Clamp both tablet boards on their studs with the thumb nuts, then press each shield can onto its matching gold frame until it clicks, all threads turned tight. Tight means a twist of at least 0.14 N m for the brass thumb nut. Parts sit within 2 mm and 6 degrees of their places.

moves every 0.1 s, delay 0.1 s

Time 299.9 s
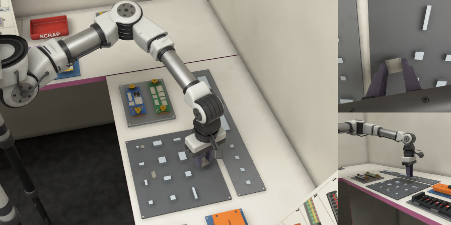C547 R518744429500600500413500450026e460663496

R469499545500505501500
R468500545501504500500
R468500545500504500500
R468500546500505501500
R469500546500505501500
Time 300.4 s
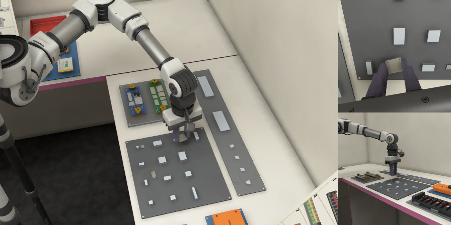C547 R503744451501600500410501457026e444660511

R469500545500505501500e452499525
R468500545500505500500e449497522
R468500545500505500500e450495517
R469500546500505501500e450495514
R469501545500505501500
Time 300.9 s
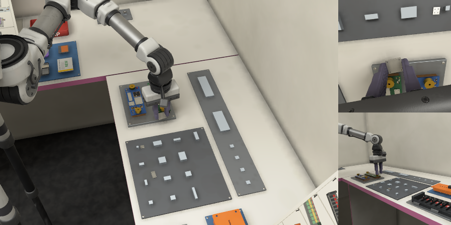C547 R487744475501600500406500465026e418657523

R469501545500505500500
R469500545501505500500
R469499546501504500500
R472503541500504500500
R477508533500503500500
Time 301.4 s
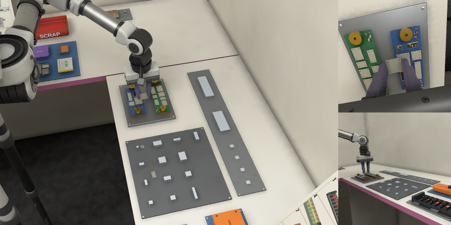C547 R469745500501600500403501474026e387655527

R485511521500502501500
R494511509
R499509502
hold
hold
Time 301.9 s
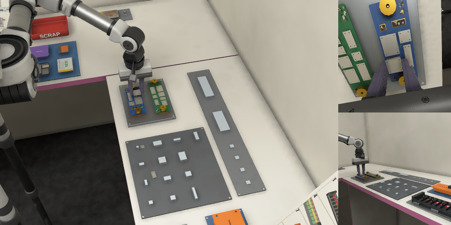C547 R465749506500600500403500476026e383658527

hold
R500501500500501500500
R500502500
R500503500500501500500
R500503500
hold
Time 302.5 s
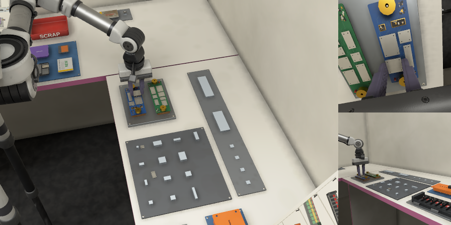C547 R465750506500600500403500477026e383658527

R500501500
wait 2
R500501500500500499510
R500501500500500499504
R500501500500500500500
hold
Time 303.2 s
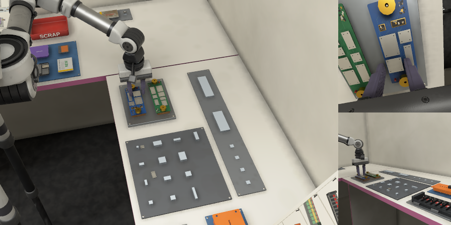C547 R465750506500600500403500478036e383658527

hold
hold
R500500500
R500497500
R501496500
R500497500
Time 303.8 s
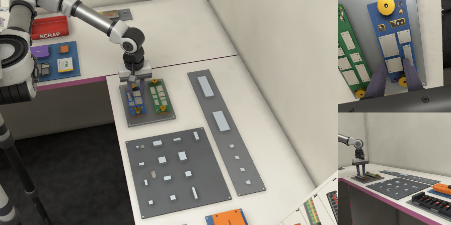C547 R465749506500600500403500478030e383658527

R500499500
hold
hold
R500500500500500500470
hold
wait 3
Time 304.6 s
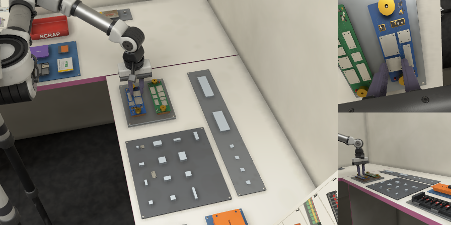C547 R465749506500600500403500478011e383657527

hold
hold
R500502500
R500505500
R500507500
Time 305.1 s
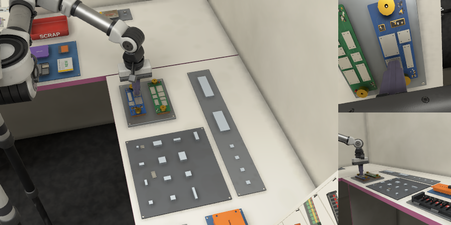C547 R465750506500600500403500478000e383658527

R500508500
R500511500
R499513500
hold
R499508500
R500500500
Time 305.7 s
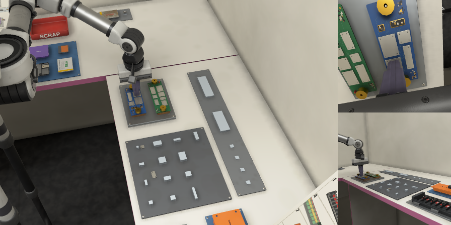C547 R465750506500600500403500478000e383658527

R500491500
R501481500
R500480500
hold
R500498500
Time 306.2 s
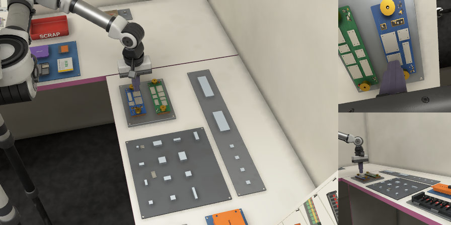C547 R465744506500600500403500477000e382655526

hold
hold
R503500487500506500532
R506500474500513500500
R509500460500520500500
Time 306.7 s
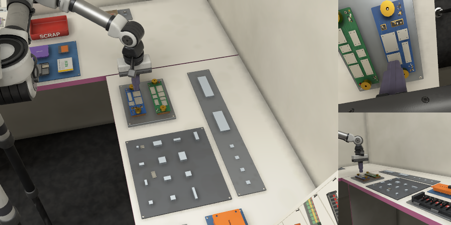C547 R465744504500600500402500480000e383654526

R510500452500525500500
R511501447500527500500
R511501446500527500500
R511500446500527500500
R511500447500528500500
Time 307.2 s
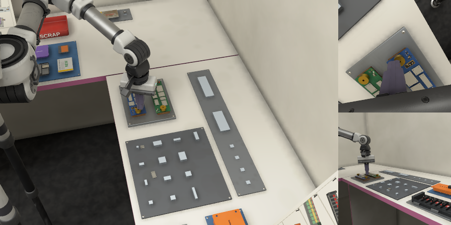C547 R471744477500600500404500528000e404655526

R511500447499528500500
R511501446499527500500
R511501446499527500500
R511500447500527500500e552509480
R511500447500527500500
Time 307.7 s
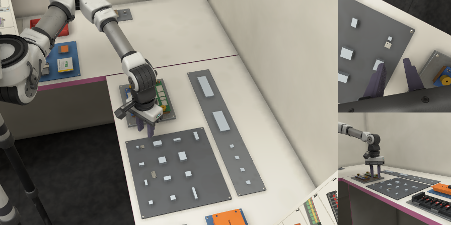C547 R477744449500600500429500571032e431658519

R511501447500527500500
R511503448499526500500
R510507453499524500500
R507514468499517499500
R504518484500509499500
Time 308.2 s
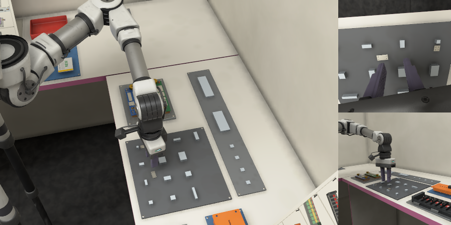C547 R482746423500600500468500595032e454663504

R501513495
R500505499
hold
hold
R500505500
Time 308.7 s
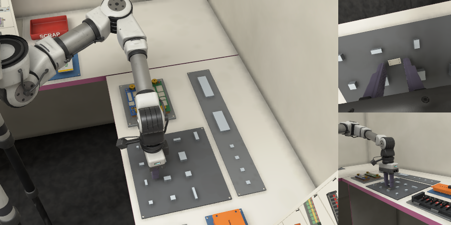C547 R483751420500600500473500596032e455665502

R500509500
R500509500
R500506501
R500504501
R500503500
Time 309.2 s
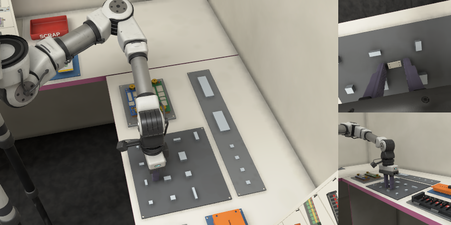C547 R483754420500600500472500596032e456667502

hold
hold
hold
R500500500500500500468
hold
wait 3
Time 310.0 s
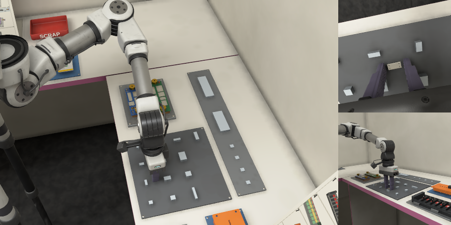C547 R483755420500600500472500596027e456667502

hold
R500497500
R500493500
R499484504500497500500
R497473512500493500500
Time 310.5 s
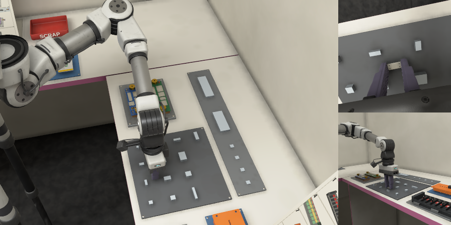C547 R483752421500600500471500596024e455665503

R493473525500484500500
R488485541500473501500
R486496552500466501500
R485500555500465500500
R484500555500465500500
